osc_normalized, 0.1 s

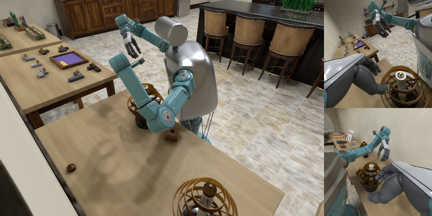R 371 -21 1103, -54 19 -82, 34 94 0, 46, tips 15 16 125, 21 77 126, 4 77 126. L 400 246 1055, -34 -21 -91, -48 88 -2, 39, tips 15 -20 125, 21 -74 125, 4 -74 125. Base. Camera 334 1095 1542, -8 -79 -61, -100 10 1

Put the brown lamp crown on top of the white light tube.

[0.000, 0.000, 0.000, 0.000, 0.000, 0.000, 0.03, 0.000, 0.000, 0.000, 0.000, 0.000, 0.000, 0.000, 0.000, 0.000, 0.102, 0.086, -0.057, 0.025, -0.039, 0.099, 0.18, 0.000, 0.000, 0.000, 0.000, 0.000, 0.000, 0.000, 0.000, 0.000, 0.000, 0.000, 0.000]
